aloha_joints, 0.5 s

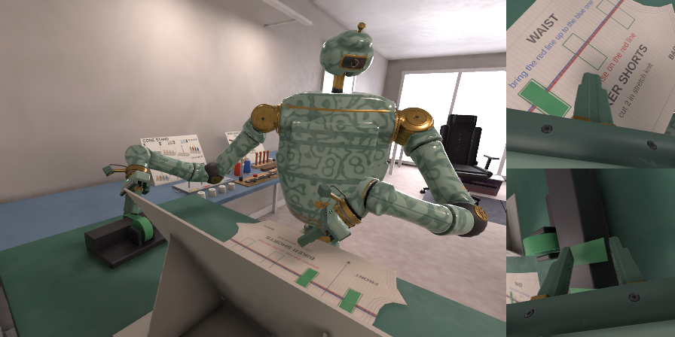R joints 8 38 45 87 -149 112 -41, 423 -569 64, 62 32 -71, -24 -79 -56, 44. L joints 47 24 -58 111 -137 79 -45, 398 -47 66, 1 -71 -71, -100 -2 0, 0. Torso joints 328. Base. Camera 991 -26 404, -93 -26 -25, -28 96 5
[0.818, 0.425, -1.013, 1.945, -2.389, 1.376, -0.788, 0.00, 0.147, 0.655, 0.780, 1.512, -2.601, 1.957, -0.719, 0.40, 0.328, 0.000, 0.000, 0.000]

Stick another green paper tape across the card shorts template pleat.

[0.817, 0.425, -1.014, 1.943, -2.389, 1.374, -0.789, 0.00, 0.109, 0.705, 0.757, 1.534, -2.521, 1.918, -0.651, 0.40, 0.329, 0.000, 0.000, 0.000]
